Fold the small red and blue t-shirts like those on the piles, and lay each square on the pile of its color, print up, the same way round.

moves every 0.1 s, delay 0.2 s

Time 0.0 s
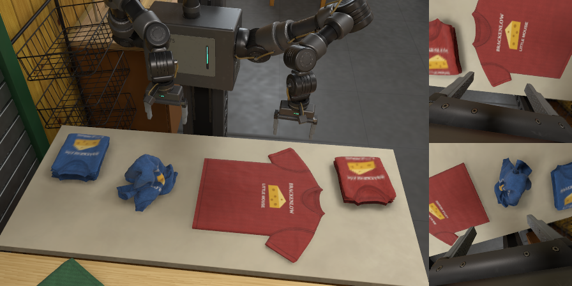C543 R466730523500600500402500522110e428633574 L573748522500600500402500521110e614655563

hold
R500498500 L500498500
R500495500e500495500 L500494500e500495500
R500489501e500489500 L500489500e500489500
R500484501e500483499 L500485500e500484499
R499480501e500480500 L500480501e500480500
R499476500e500478501 L500476501e500478501
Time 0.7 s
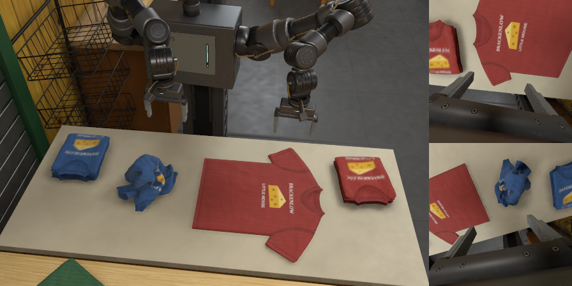C543 R466725523500600500402500522110e428629574 L573743522500600500402500521110e614650563

R500474500e500477502 L500473500e499476502
R500475500e500478502 L499475500e499476502
R500479500e500480500 L499479500e500479500
R500480500e500480499 L500481500e500480499
R500480500e500479500 L500480500e500480500
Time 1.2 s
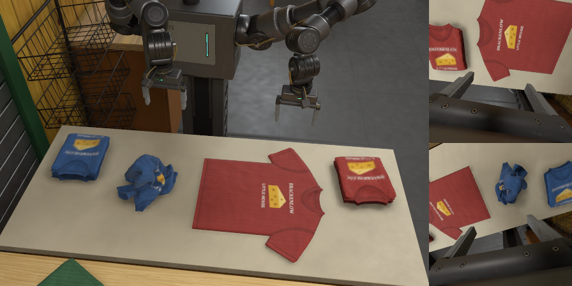C543 R466712523500600500402500522110e428617575 L572730523500600500402500521110e613638564

R500481500e500480500 L500480500e500480500
R500480500e500480500 L500479501e500480500
R500479500e500479499 L500480501e500480500
R499479500e500479500 L500480500e500480500
R499480500e500480500 L500480500e500480499
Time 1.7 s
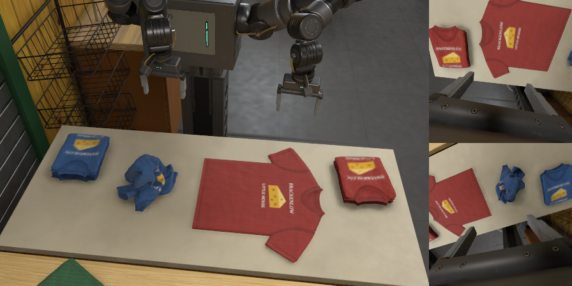C543 R466701523500600500402500522110e428606575 L573719523500600500402500521110e614627564

R500480500e500479500 L500479500e500479500
R500479500e500479500 L499479500e500479500
R500479501e500479500 L499479500e500479500
R500479501e500479500 L500478501e500479500
R500479500e500479500 L500478501e500479500
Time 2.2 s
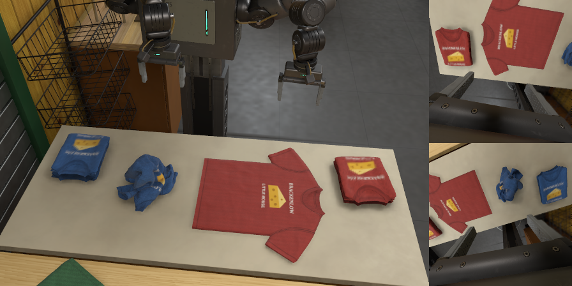C543 R466690523500600500402500522110e428595575 L573708522500600500402500521110e613616564

R500479500e500479500 L500480500e500479500
R500480500e500480500 L500481500e500480499
R499480500e500480500 L500480500e500480500
R499482500e500481499 L500481500e500481499
R500485500e500482497 L500485500e500482497
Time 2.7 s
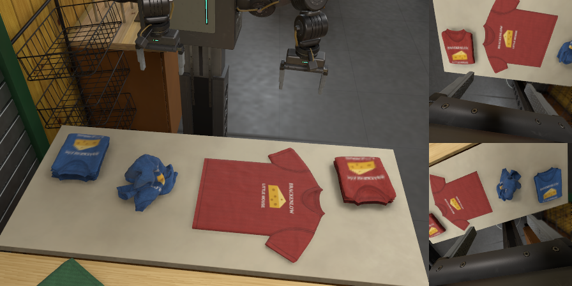C543 R466679523500600500402500522110e428584575 L573697523500600500402500521110e614605564

R500491500e500487497 L499491500e501488497
L500496500
hold
L500499500
R500498501
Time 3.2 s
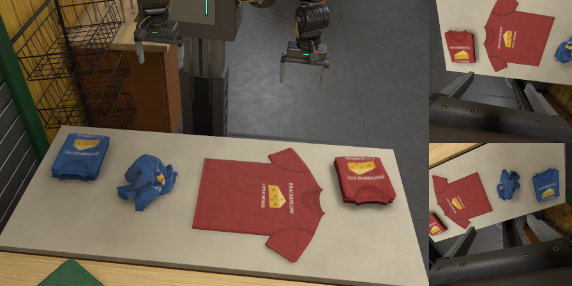C543 R466675523500600500402500522110e428578574 L573693522500600500402500521110e614600563

hold
L500499501
L504501506
L510503512500500501500
L517504520500500502500
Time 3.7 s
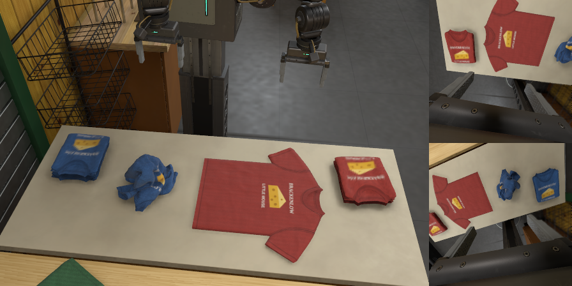C543 R466675523500600500402500522110e428578574 L573693523500600500402500521110e615600564

L522506526500500502500
L525507531501500502500e524515535
L527508534501500502500e518505542
L527508535501500502500e517507546
L526508535501500502500e511502548
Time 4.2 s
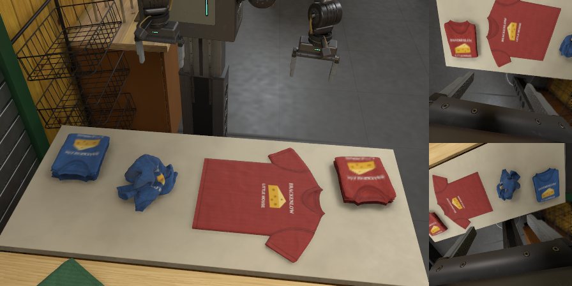C543 R466675523500600500402500521110e428578574 L585697537496600501402496521110e627608581

L527508535501500502500e506498548
L529507535501500502500e503498549
L528508535501500502500
L528508535501500502500
L528508535501500502500
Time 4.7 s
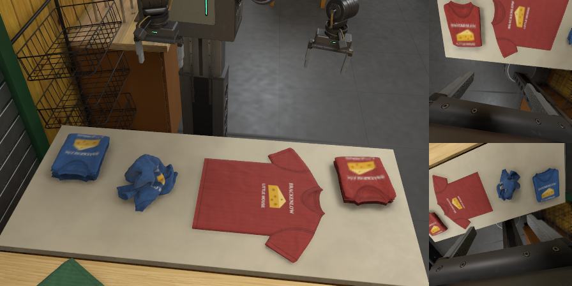C543 R466675523500600500402500522110e428578574 L600701556491600501403491522110e631609607

L528508534501500502500e495502540
L524507530e496505534
L521506526501500501500e496505527
L515504519501500501500e495501518
L510502512
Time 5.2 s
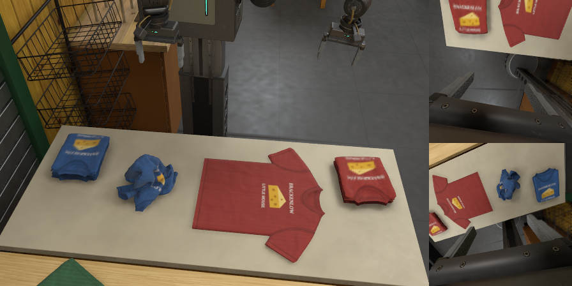C543 R466675523500600500402500522110e428578574 L614705573487599502403487522110e628611628

L504501506
hold
hold
hold
hold
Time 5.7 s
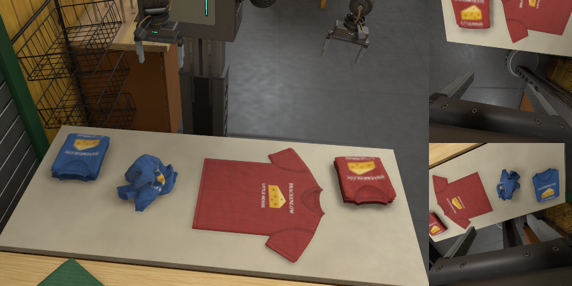C543 R466675523500600500402500522110e428578574 L616706576487599503403486522110e627610631

R501500500
R504502501501500499500
R508504502501500497500
R512506503502500495500
R517507504502500494500e491508488
R522507505503500492500e490511485
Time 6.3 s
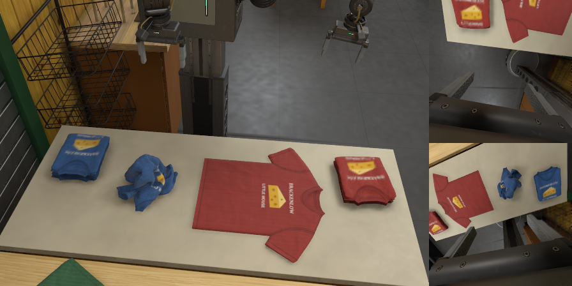C543 R469676523503600501402502521110e427580572 L616706576487599503403486522110e627610630

R526507506504500491500e489514483
R529507508505500489500e488517481
R533506509505501488500e486520480
R535503510506502486500e484523479
R537500511507503484500e482527477
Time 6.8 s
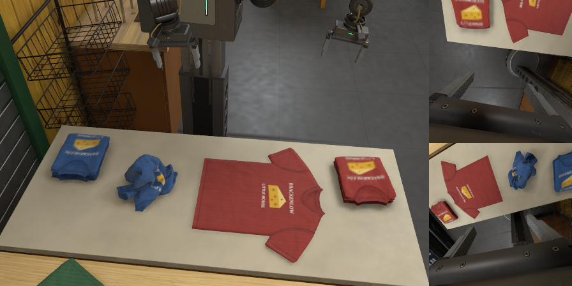C543 R482680527519598508404517522110e421588563 L616706576487599503403486522110e627610630

R538496511508504483500e481530477 L500499500
R538491510509505482500e480534477
R537485508510506481500e478538477
R534480504511508479500e477542478
R529475500513510478500e476546480
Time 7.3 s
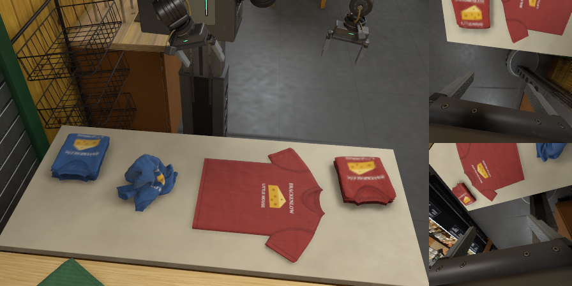C543 R503678533548586519415540533110e411605551 L616706576487599503403486522110e627610630

R524470496515511478500e476551481
R517466489515513478500e477554484
R509464481517514477500e475557488
R499464474518516477500e475558493
R489465466519517477500e476561497
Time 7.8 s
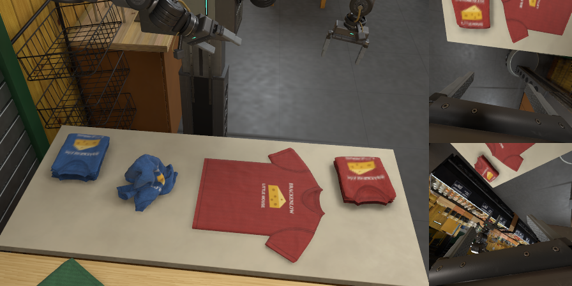C543 R516662530581554524444557561110e399631542 L616706576487599503403486522110e627610630

R480468460520519477500e477565500
R474473455521520477500e482566505
R470478452521523477500e486566509
R470481450520526478500e495565511
R472483452518528479500e505562512
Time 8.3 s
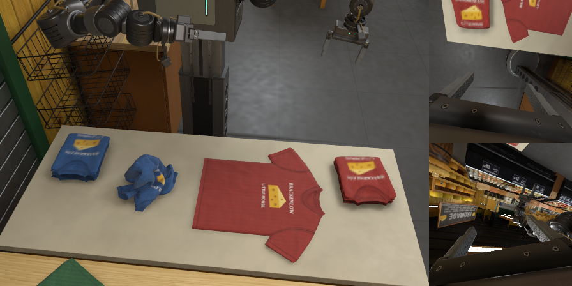C543 R507645509600509503493541591110e388664543 L616706576487599503403486522110e627610631

R474485458517528481500e513554511
R473487464516528483500e519548511
R470491470515527485500e522543511
R464496473516526485500e524538511
R458502475517526485500e524536513
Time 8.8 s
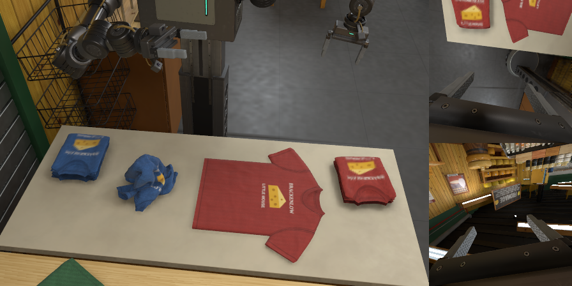C543 R491638486586483453549503587110e395692549 L616706576487599503403486522110e627610630

R452510479518526485500e524533514
R446518483520525485500e524532515
R443525488521524485500e524530516
R441534492522524486500e524528517
R439543498523524486500e523527519
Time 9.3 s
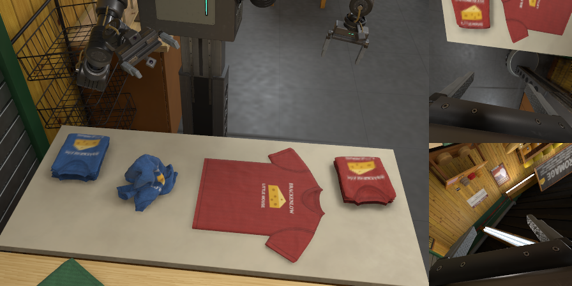C543 R465643474549488414577460550110e406710557 L616706576487599503403486522110e627610630

R437552503524524484500e522527521
R437562509526523483500e521526523
R437574516528523482500e519525525
R437583525529524481500e515525529
R441591532530524480500
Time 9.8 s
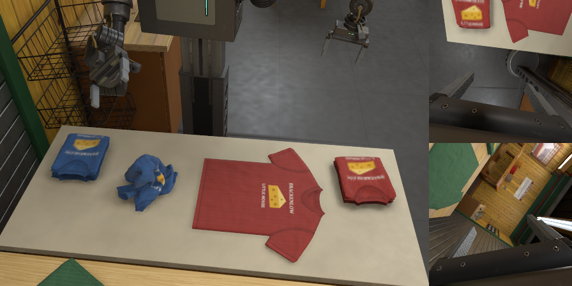C543 R431672475510522403569429491110e418725570 L616706576487599503403486522110e627610630

R449590536528523480500
R458584538525521482500e504519530
R465576540522519485500e505516527
R472566539519517487500e504514525
R478557536517515488500e502511523
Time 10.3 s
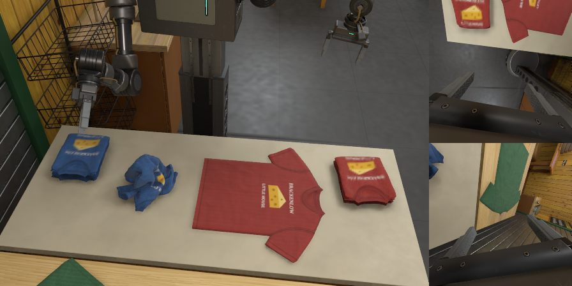C543 R403719493490567427527431433110e424736587 L616706576487599503403486522110e627610630

R483548533514513490500e502509520
R487538529511510493500
R490529524509508495500
R493520517506506496500
R496512510504503497500
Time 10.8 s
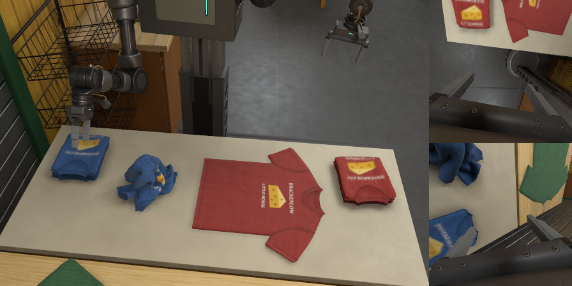C543 R393746511489586449497449414110e425741597 L616706576487599503403486522110e627610630

R499505503502501499500
hold
hold
R500499500
hold
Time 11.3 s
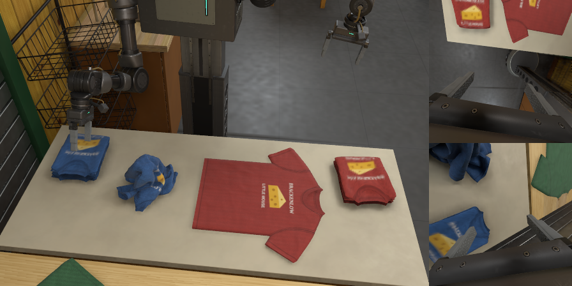C543 R391751514490588454492453412110e425742598 L616706576487599503403486522110e627610630

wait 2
L500501498500501500500
L499502494499503500500
L498504489498506500500
L497506484497509500500
L495508479496512500500
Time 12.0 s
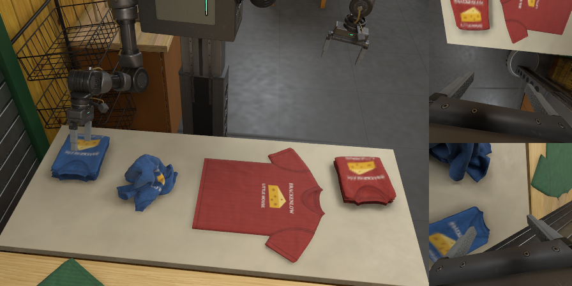C543 R391750514490588454492453412110e425742598 L616707574487599502404487526110e629611628

L493510474495515500500
L491512470494517499500
L488513466492519499500e510513473
L483515462491521500500e510515470
L478516459490522501500e510521466
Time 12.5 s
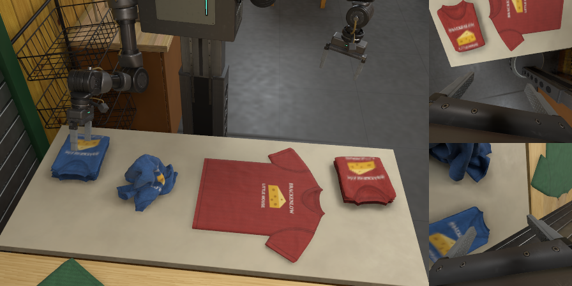C543 R392750514490588454492453412110e425742598 L612713559487599496416492553110e634618617

L474517456489524501500e510525464
L469519454488525501500e509529461
L463519454486525501500e507533462
L456518454485525502500e505536462
L450517454484525503500e502540461
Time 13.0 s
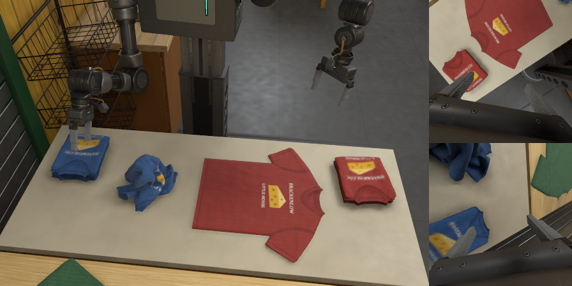C543 R392750514490588454492453412110e425742598 L597723535481597482448505585110e639632597

L444516455483525503500e498544459
L440514456481524503500
L437512458480522504500
L436508459479519504500
L437504461478515503500e482557470
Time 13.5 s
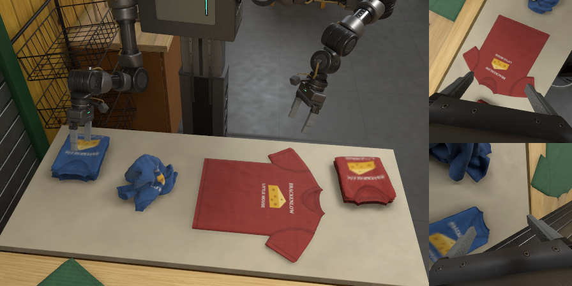C543 R391750514490588454492453412110e425742598 L566731511463586465489533594110e637657575

L437501462477511503500
L441499464478507502500e473559476
L446495465479504501500e468557479
L451494468481501500500e464558484
L457494471483497499500e460556488
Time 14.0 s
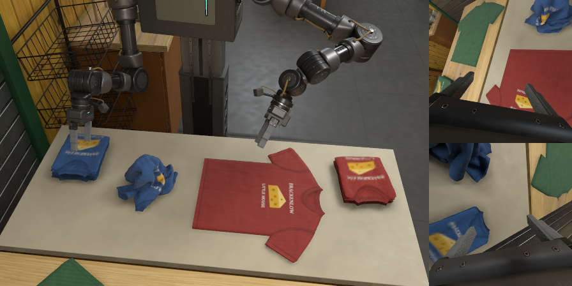C543 R391750514490588454492453412110e425742598 L534732491452566443504567574110e624688560

L463496475486494497500e457554492
L468497480489492497500e454551496
L473499484492491496500e452548500
L476503489495491495500e450545503
L480506493499491495500e448541507
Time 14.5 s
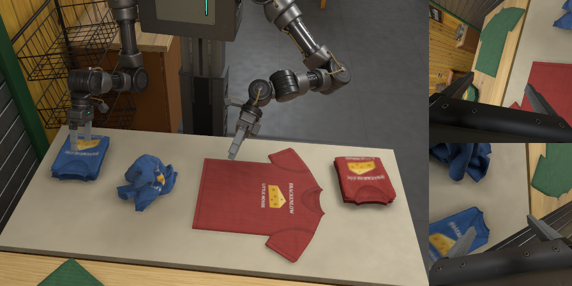C543 R391751514490588454492453412110e425742598 L515730478461553425502582557110e600715556

L483509498502491494500e449536510
L484511503505491494500e449531511
L486514508507492494500e451525513
L487515511509494494500
L487516514510496495500
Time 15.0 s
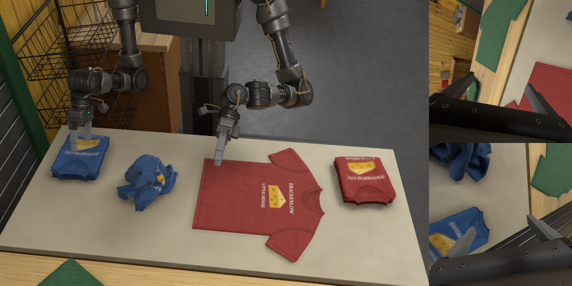C543 R391750514490588454492453412110e425742598 L506736478479561423501579562110e573734561

L487516516511497495500e458514513
L488516518512498495500e461511514
L488515519512499496500e464508513
L489513519511500497500e470506512
L489512518511500497500
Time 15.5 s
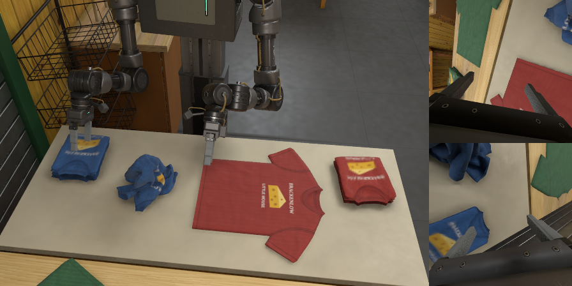C543 R391750514490588454492453412110e425742598 L499745487488577437505564577110e550741569

L490509517510501498500
L492507515508501499500
L493506512506501499500
L495505509505501499500
L496503506
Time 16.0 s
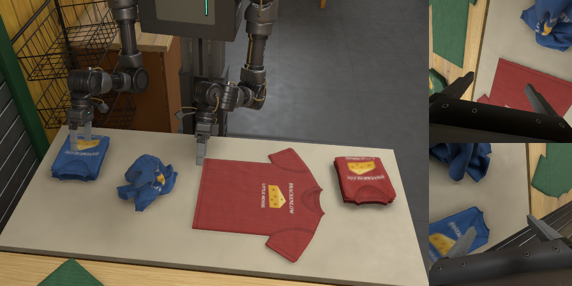C543 R391750514490588454492453412110e425742598 L494750495490587451508550586110e538743574

L499502503502500499500
L500500501
hold
hold
hold
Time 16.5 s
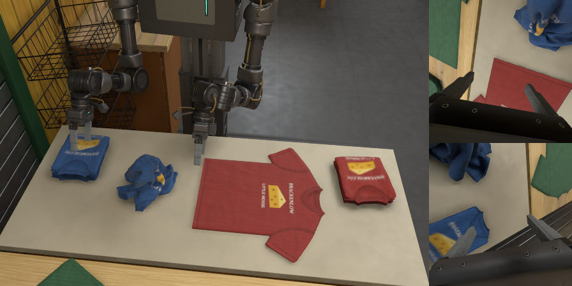C543 R391750514490588454492453412110e425742598 L493750497490588454509546588110e536743575

R500498500 L500498500
R500492500e500492500 L500492500e501492501
R500483500e500483501 L500484500e502483501
R500478500e500478501 L500479501e502478501
R500480501e500479501 L500480501e502479501
R500486501e500485501 L500485500e501485501
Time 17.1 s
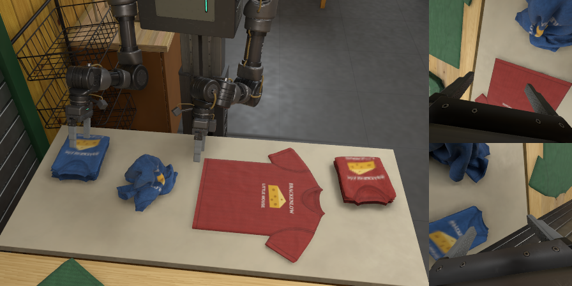C543 R391744514490588454492453412110e425736598 L493744497490588454509547588110e536737575

R500494500e500493501 Le501493501
hold
L500500500
hold
hold
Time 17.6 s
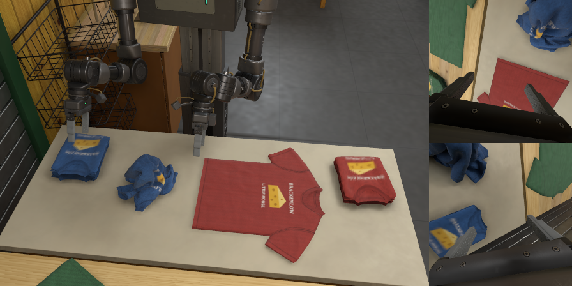C543 R391741514490588454492453412110e425732598 L493741497490588454509546588110e536733575

hold
B500500504
B500500510
B500500518
B500500525
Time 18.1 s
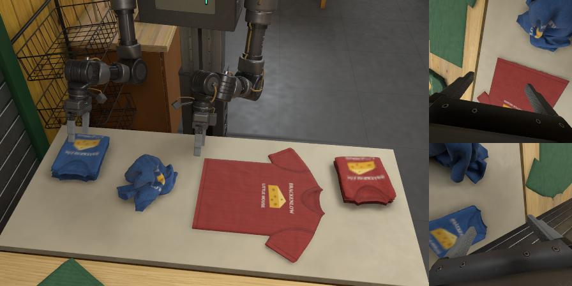C543 R393741513491588454493453412110e426732597 L494740497491588454508547588110e537733575

R502499500 L502500500 B500500531
B500500537
B500500543
B500500548
R501500500 B500500554
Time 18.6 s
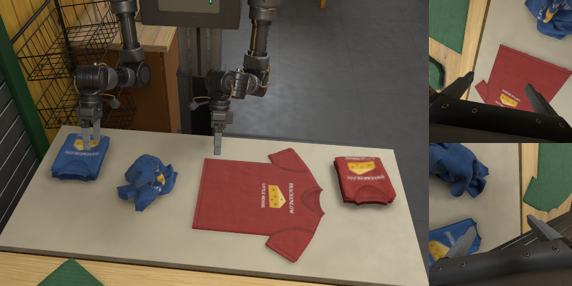C543 R409740502496588453504453412110e431732590 L512741499497588453496547588110e544733582

B500500559
B500500564
L501500501 B500500567
B500500572
R501500500 B500500574
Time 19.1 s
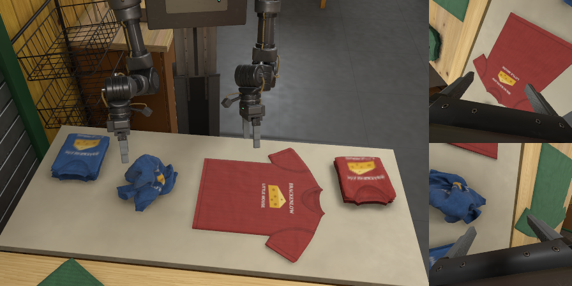C543 R442741488507588454524453415110e443732578 L543741509508588454476546585110e555733597

L501499500 B500500577
R500499500 B500500580
R500499500 B500500581
B500500583
B500500584
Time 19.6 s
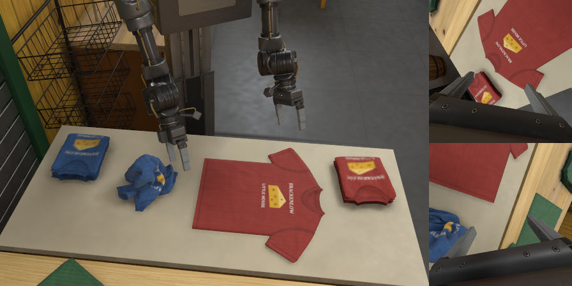C543 R488741481521588458548453426110e462732567 L578740531521588458452546574110e563733618

B500500583
B500500583
B500500582
B500500581
B500500578
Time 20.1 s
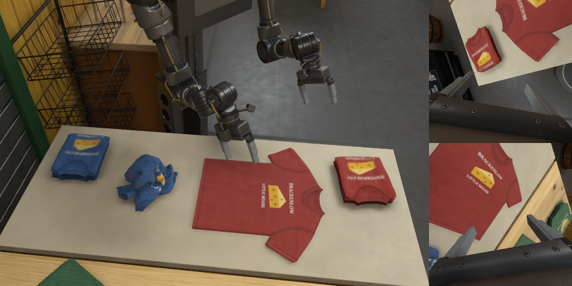C543 R537741489533588467569453445110e484732563 L606740565533588467431546555110e564733643

B500500574
L499500500 B500500571
B500500568
B500500564
R499500500 B500500558
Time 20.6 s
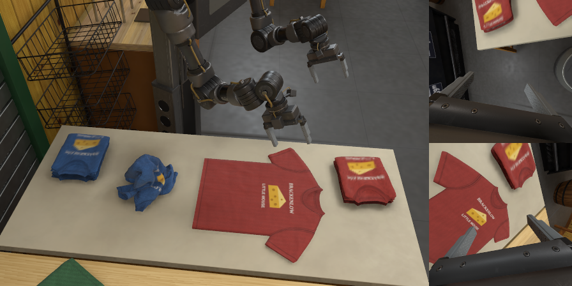C543 R576740509541588477582453467110e505732565 L621741601541588477418546534110e559733665

B500500553
B500500548
B500500542
B500500537
R499500499 L500500499 B500500530
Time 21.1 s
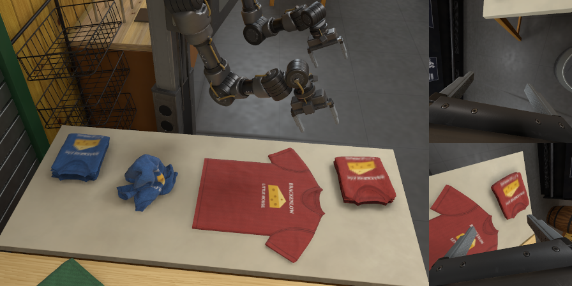C543 R599741529545588486587453483110e518732570 L625741628545588486413547517110e552733678

B500500524
L500499499 B500500517
R499500499 L500499498 B500500510
B501500503
B507500500
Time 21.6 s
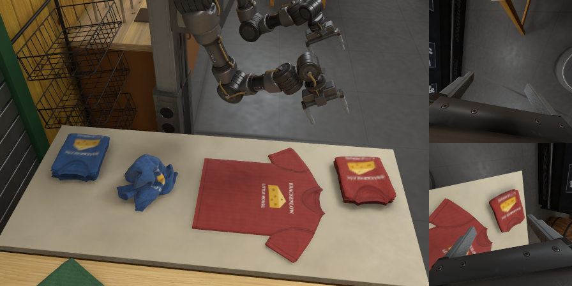C543 R607741538546588489588453491110e523732573 L625740639546588490412547510110e548733683

B517500500
B528500500
L504503500 B538500499
R505502499 B547500499
B554500499
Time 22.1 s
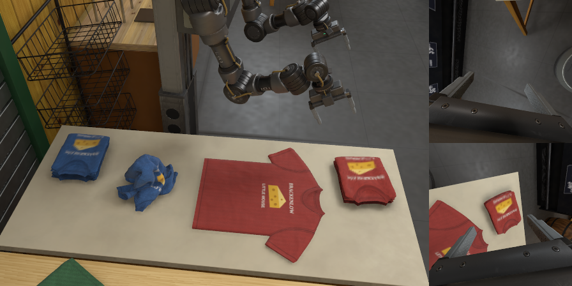C543 R617740536546588489588453491110e534732570 L636740637546588490412547510110e559733681

B560500499
B563500499
B565500500
B565500500
B562500499
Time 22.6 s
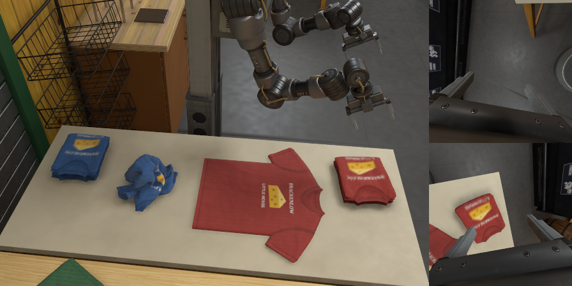C543 R650740528546588489588453490110e567732563 L668740629546588490412547510110e592733673

B558500499
B553500499
B545500500
B536500500
B526500500
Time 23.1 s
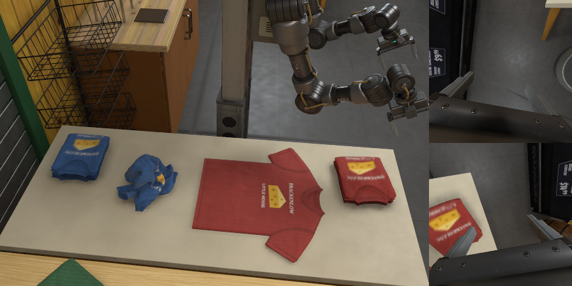C543 R680741520545588489588454490110e597732556 L699741621545589490412546510110e621733666

B515500500
B505500499
B500500495
B500500488
B501500480
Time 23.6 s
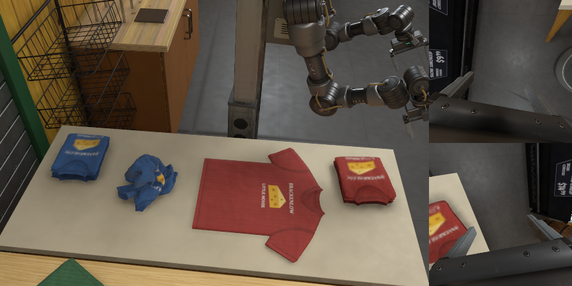C543 R687740518545588489588454490110e604732554 L706741619545588489412546511110e629733664

L502501498 B502500473
R501502498 B503500466
B503500460
R498499500 B503500453
B504500447
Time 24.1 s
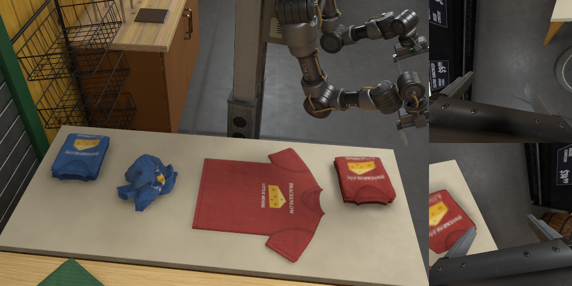C543 R676741505544588484586454480110e597732550 L707741603544588484414546520110e635733656

B505500443
B505500438
R500501499 B505500433
L499500499 B506500428
B506500426
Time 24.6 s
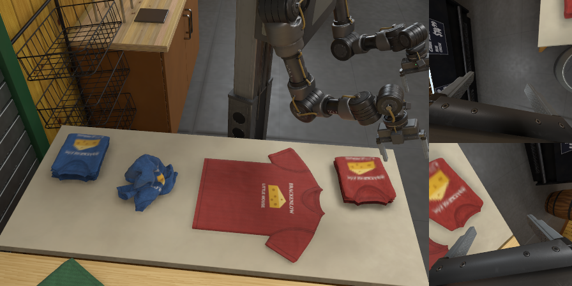C543 R650741482539588474579454461110e584732544 L702741571539588475421546539110e645733639

R499500500500501500500 B506500423
B506499419
B507499418
B507499418
B507499418
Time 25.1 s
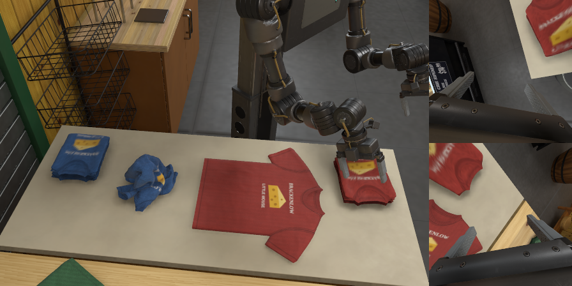C543 R609741463529588464564453439110e564732541 L685741532530588464436546561110e652733614

B506499416
R499499500 B506499417
L499499500 B506499421
B506499423
B506499425
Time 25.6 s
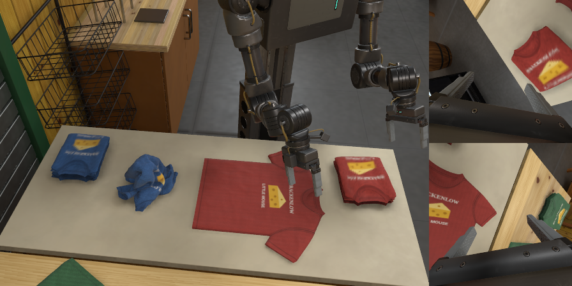C543 R563740456517588456542453422110e544732544 L656740498518588457458546578110e650733586

B506500428
B506500432
B505500436
R501500500 B504500441
L501500501 B504500447
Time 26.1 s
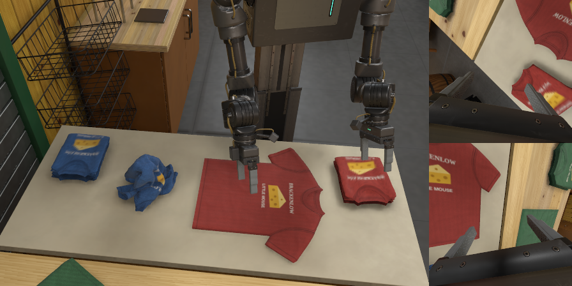C543 R523741462504588453519453414110e529732552 L624740477505588454481546586110e642733564

B504500452
B503500458
B503500464
R501499500 B502500471
B502500479
